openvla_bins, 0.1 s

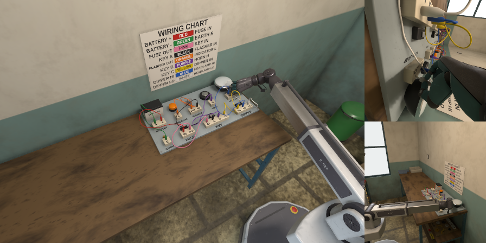R 326 -220 1195, -54 -13 83, -74 54 -40, 0, tips 18 37 104, 19 57 103, 6 33 78, -8 30 70, -17 31 63. Base. Camera 841, -3 -65 -76

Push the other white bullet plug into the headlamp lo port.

128 128 128 128 128 128 0 128 128 128 128 128 128 128 128 128 128 128 128 128 128 128 128 128 128
